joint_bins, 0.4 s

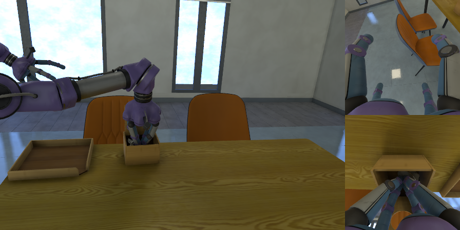R joints 35 13 61 58 -112 -71, 703 -344 55, 11 17 -98, -22 96 15, 5, tips 0 -10 183, 11 0 184, -2 15 181, -10 1 180. L joints 0 33 103 78 -61 105, 651 314 159, 68 -45 -58, -21 -88 43, 195, tips 0 110 179, 110 0 179, 0 -110 179, -110 0 179. Camera 143 -1023 469, 69 65 -33, 70 -71 5

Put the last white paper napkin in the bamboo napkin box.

128 128 128 128 128 128 25 128 118 127 142 129 128 128 138 130 118 128 131 128 128 128 128 128 128 255 128 128 128 128 128 128 128 128 128 128 128 128
